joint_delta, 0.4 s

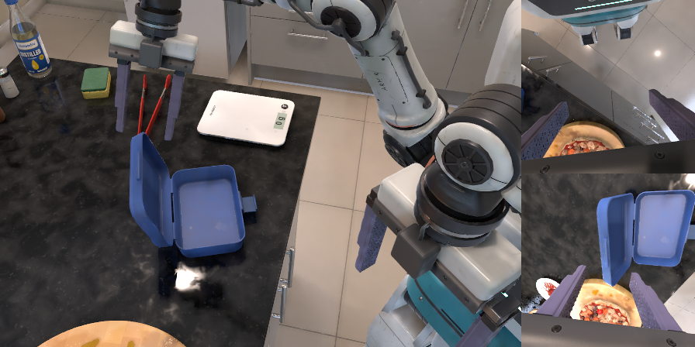R joints 153 5 117 86 45 78 52, 416 -515 268, 35 14 -93, -81 55 -22, 70. L joints 146 9 -97 85 -35 98 -103, 304 -15 338, 0 0 -100, 0 100 0, 128. Torso joints 359. Camera 572 109 835, -35 -56 -75, -85 53 0

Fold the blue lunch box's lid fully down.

R482525520549571438306500 L500501500501500499500500
